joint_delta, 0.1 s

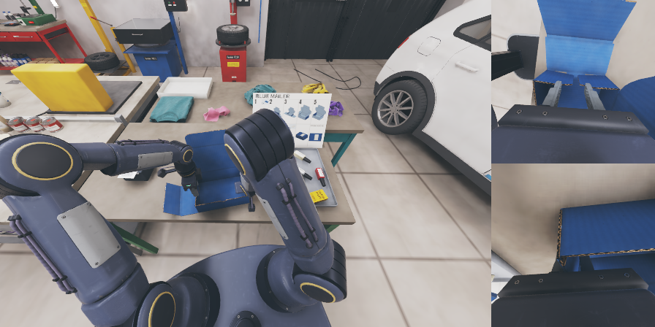R joints -50 52 -40 128 0 -11 24, 441 -111 911, 50 -1 -87, 3 100 0, 21. L joints -4 40 14 101 -35 53 -51, 451 112 963, -4 -1 -100, 100 -2 -4, 45. Torso joints 580. Base. Camera 45 -17 1588, 61 -14 -78, -23 -97 0

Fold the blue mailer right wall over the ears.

R511491499504491498494490 L503511495501496491501503 T499 B500500500
